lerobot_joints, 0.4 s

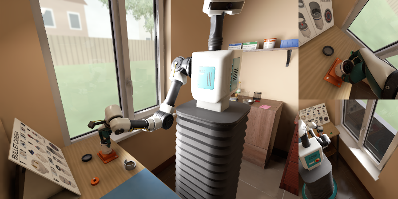R joints 24 2 86 -37 -105 77, 473 -351 84, 0 0 -100, 1 -100 0, 32, tips 14 14 124, 15 77 125, 7 45 63, -10 43 56, -22 42 50. Torso joints 389. Base. Camera 742 326 520, -64 -72 -28, -74 68 -5
{"j1.pos": 24.4, "j2.pos": 2.3, "j3.pos": 86.1, "j4.pos": -36.6, "j5.pos": -104.9, "j6.pos": 77.5, "grip.pos": 33, "thumb_x.pos": 14.2, "thumb_y.pos": 14.1, "thumb_z.pos": 124.4, "index_x.pos": 15.4, "index_y.pos": 77.0, "index_z.pos": 125.2, "middle_x.pos": 6.5, "middle_y.pos": 44.8, "middle_z.pos": 62.9, "ring_x.pos": -10.1, "ring_y.pos": 43.2, "ring_z.pos": 55.7, "little_x.pos": -21.9, "little_y.pos": 42.0, "little_z.pos": 50.4, "t1.pos": 389.2, "forward.pos": 0.0, "left.pos": 0.0, "turn_left.pos": 0.0}

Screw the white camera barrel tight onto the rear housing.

{"j1.pos": 23.7, "j2.pos": 2.5, "j3.pos": 87.4, "j4.pos": -35.9, "j5.pos": -103.9, "j6.pos": 75.2, "grip.pos": 35, "thumb_x.pos": 13.9, "thumb_y.pos": 11.8, "thumb_z.pos": 124.4, "index_x.pos": 15.2, "index_y.pos": 79.4, "index_z.pos": 125.3, "middle_x.pos": 6.5, "middle_y.pos": 44.8, "middle_z.pos": 62.8, "ring_x.pos": -10.4, "ring_y.pos": 42.6, "ring_z.pos": 55.9, "little_x.pos": -21.3, "little_y.pos": 41.6, "little_z.pos": 51.3, "t1.pos": 389.2, "forward.pos": -0.1, "left.pos": -0.1, "turn_left.pos": 0.0}
